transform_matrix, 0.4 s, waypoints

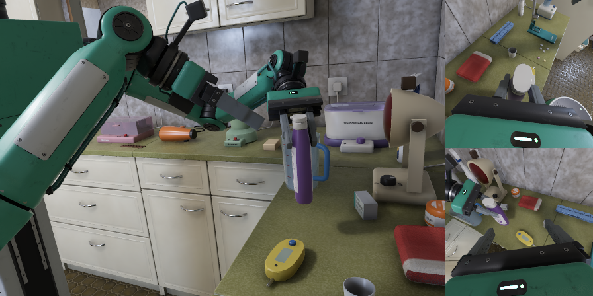R 633 -14 297, 64 45 -62, 58 -82 0, 110. L 692 137 210, 28 -71 -64, -93 -36 -1, 37. Camera 823 -497 395, -42 86 -28, 91 41 -10
right matrix: 0.500 0.579 0.644 0.633 0.359 -0.815 0.454 -0.014 0.788 0.005 -0.615 0.297; gripper: 0.110
left matrix: 0.225 -0.932 0.283 0.692 -0.601 -0.361 -0.713 0.137 0.767 -0.010 -0.641 0.210; gripper: 0.037

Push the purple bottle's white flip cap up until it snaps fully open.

right matrix: 0.499 0.578 0.646 0.660 0.360 -0.816 0.452 0.048 0.788 0.007 -0.615 0.267
left matrix: 0.348 -0.833 0.431 0.691 -0.532 -0.553 -0.641 0.139 0.772 -0.006 -0.635 0.222; gripper: 0.000
